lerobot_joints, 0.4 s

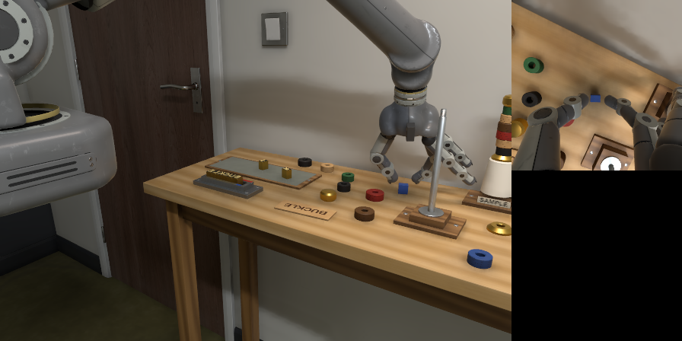R joints 3 58 -27 78 36 51 -4, 749 -201 46, 27 9 -96, 48 -87 6, 27, tips 0 -26 175, 30 124 157, 0 24 178, -30 122 160. Torso joints 810. Camera -72 -559 348, 67 67 -32, 70 -71 -2
{"j1.pos": 3.2, "j2.pos": 58.1, "j3.pos": -27.3, "j4.pos": 77.7, "j5.pos": 35.9, "j6.pos": 51.1, "j7.pos": -4.1, "grip.pos": 17, "thumb_x.pos": 0.0, "thumb_y.pos": -25.9, "thumb_z.pos": 175.5, "index_x.pos": 30.3, "index_y.pos": 124.5, "index_z.pos": 156.9, "middle_x.pos": 0.0, "middle_y.pos": 23.9, "middle_z.pos": 177.8, "ring_x.pos": -30.3, "ring_y.pos": 121.9, "ring_z.pos": 159.5, "t1.pos": 810.3}

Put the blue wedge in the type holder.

{"j1.pos": 3.4, "j2.pos": 59.1, "j3.pos": -26.6, "j4.pos": 78.0, "j5.pos": 37.2, "j6.pos": 49.3, "j7.pos": -4.1, "grip.pos": 12, "thumb_x.pos": 0.0, "thumb_y.pos": -22.4, "thumb_z.pos": 175.5, "index_x.pos": 30.3, "index_y.pos": 124.3, "index_z.pos": 157.1, "middle_x.pos": 0.0, "middle_y.pos": 19.9, "middle_z.pos": 177.8, "ring_x.pos": -30.3, "ring_y.pos": 125.5, "ring_z.pos": 156.1, "t1.pos": 810.4}
